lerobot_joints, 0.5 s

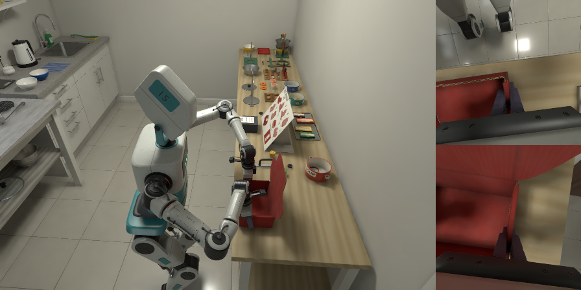R joints 78 40 -86 114 -112 87 76, 456 -145 20, 22 -1 -98, -4 -100 0, 9. L joints 100 26 -111 99 -84 72 -112, 452 95 18, 2 0 -100, 4 100 0, 9. Torso joints 299. Base. Camera 302 -1015 1166, -1 80 -61, 100 0 0
{"right_j1.pos": 78.1, "right_j2.pos": 40.1, "right_j3.pos": -85.7, "right_j4.pos": 113.8, "right_j5.pos": -111.9, "right_j6.pos": 87.3, "right_j7.pos": 76.0, "right_grip.pos": 7, "left_j1.pos": 100.0, "left_j2.pos": 25.7, "left_j3.pos": -111.1, "left_j4.pos": 98.9, "left_j5.pos": -84.2, "left_j6.pos": 71.9, "left_j7.pos": -111.7, "left_grip.pos": 7, "t1.pos": 298.5, "forward.pos": 0.0, "left.pos": 0.0, "turn_left.pos": 0.0}

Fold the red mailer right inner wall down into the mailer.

{"right_j1.pos": 78.4, "right_j2.pos": 40.0, "right_j3.pos": -85.4, "right_j4.pos": 113.6, "right_j5.pos": -110.8, "right_j6.pos": 87.7, "right_j7.pos": 75.7, "right_grip.pos": 22, "left_j1.pos": 100.2, "left_j2.pos": 25.7, "left_j3.pos": -110.8, "left_j4.pos": 98.7, "left_j5.pos": -83.3, "left_j6.pos": 72.6, "left_j7.pos": -112.1, "left_grip.pos": 22, "t1.pos": 298.7, "forward.pos": -0.1, "left.pos": 0.1, "turn_left.pos": 0.0}
